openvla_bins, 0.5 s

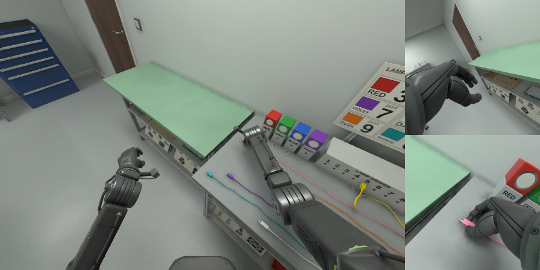R 234 31 845, -19 52 83, 67 -55 50, 8, tips 12 29 104, 19 49 105, 6 50 104, -8 34 51, -17 33 46. L -233 88 590, 3 18 98, 48 86 -17, 21, tips 12 -23 104, 19 -57 106, 6 -56 105, -9 -34 56, -18 -32 50. Base. Head 0 48. Camera 1512, 0 -67 -74

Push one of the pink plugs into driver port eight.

130 113 106 129 132 129 0 128 128 128 128 128 128 128 128 128 128 129 125 128 129 126 128 128 128 128 128 128 68 128 128 128 128 128 128 128 128 128 128 128 128 128 128 128 128 128 128 128 128
